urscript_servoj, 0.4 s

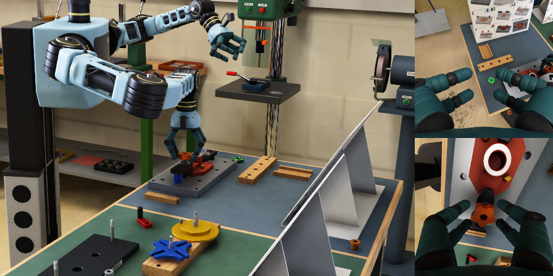R joints 77 37 -90 119 -103 88 -94, 374 -81 99, 1 0 -100, 100 -7 1, 41, tips 18 -29 131, 19 28 131, -19 28 131, -19 -29 131. L joints 68 80 -49 119 -82 61 -92, 510 237 332, 56 -49 -67, -65 -76 0, 29, tips 19 23 109, 19 -23 109, -19 -23 109, -19 22 109. Torso joints 779. Base. Camera 510 -1755 655, -4 96 -29, 100 5 3
servoj([1.3488, 0.6473, -1.5686, 2.0747, -1.7985, 1.5405, -1.6360]) # right
rq_move(162) # right
set_thumb([0.018, -0.029, 0.131]) # right
set_index([0.019, 0.028, 0.131]) # right
set_middle([-0.019, 0.028, 0.131]) # right
set_ring([-0.019, -0.029, 0.131]) # right
servoj([1.1944, 1.3893, -0.8581, 2.0757, -1.4340, 1.0628, -1.6063]) # left
rq_move(188) # left
set_thumb([0.019, 0.023, 0.109]) # left
set_index([0.019, -0.023, 0.109]) # left
set_middle([-0.019, -0.023, 0.109]) # left
set_ring([-0.019, 0.022, 0.109]) # left
set_torso([0.779])
set_base([0.000, 0.000, 0.0000])

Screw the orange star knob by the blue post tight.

servoj([1.4118, 0.6435, -1.6301, 2.0733, -1.7675, 1.4998, -2.6521]) # right
rq_move(217) # right
set_thumb([0.018, -0.017, 0.131]) # right
set_index([0.019, 0.016, 0.131]) # right
set_middle([-0.019, 0.016, 0.131]) # right
set_ring([-0.019, -0.017, 0.131]) # right
servoj([1.1947, 1.3885, -0.8581, 2.0748, -1.4339, 1.0635, -1.6065]) # left
rq_move(189) # left
set_thumb([0.019, 0.022, 0.109]) # left
